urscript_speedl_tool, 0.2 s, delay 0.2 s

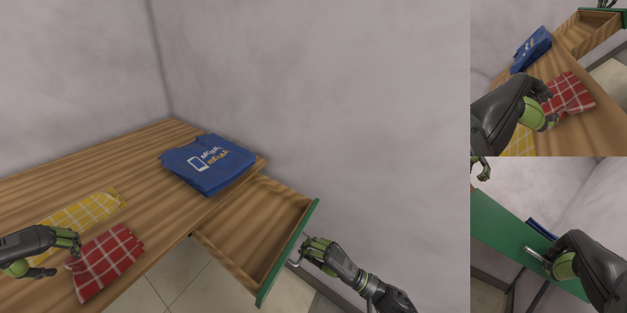R 220 583 279, -65 53 55, -41 -85 33, 3, tips 15 39 124, 21 57 126, 4 58 125, -13 58 122, -28 52 109. L -395 439 191, 10 99 13, -63 17 -76, 32, tips 15 -23 124, 21 -71 125, 4 -70 125, -13 -71 122, -27 -73 109. Base. Head 0 36. Camera 1295, 0 59 81, 100 0 0

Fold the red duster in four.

speedl(in_tool([0.000, 0.000, 0.000, 0.00, 0.00, 0.00]), a=5) # right
rq_move(255) # right
set_thumb([0.000, 0.000, 0.000]) # right
set_index([0.000, 0.000, 0.000]) # right
set_middle([0.000, 0.000, 0.000]) # right
set_ring([0.000, 0.000, 0.000]) # right
set_little([0.000, 0.000, 0.000]) # right
speedl(in_tool([0.000, 0.000, 0.000, 0.00, 0.00, 0.00]), a=5) # left
rq_move(169) # left
set_thumb([0.000, 0.000, 0.000]) # left
set_index([0.000, 0.000, 0.000]) # left
set_middle([0.000, 0.000, 0.000]) # left
set_ring([0.000, 0.000, 0.000]) # left
set_little([0.000, 0.000, 0.000]) # left
set_base([0.000, 0.000, 0.00])
set_head([0.00, 0.00])
